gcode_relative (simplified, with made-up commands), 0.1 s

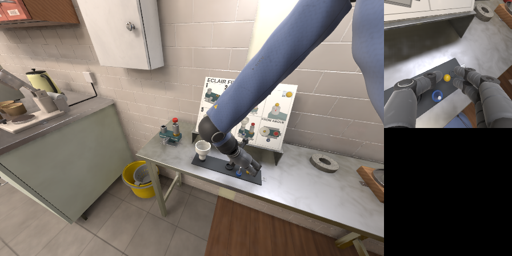R 584 -218 48, 26 -56 -78, -74 -64 21, 25, tips 0 -24 176, 15 23 178, -15 23 178. Camera 143 7 564, 82 9 -57, 11 -99 0

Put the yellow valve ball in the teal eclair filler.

G91 G1 X0.3 Y-2.4 Z-6.7 A0.0 B0.0 C0.0 S25.1
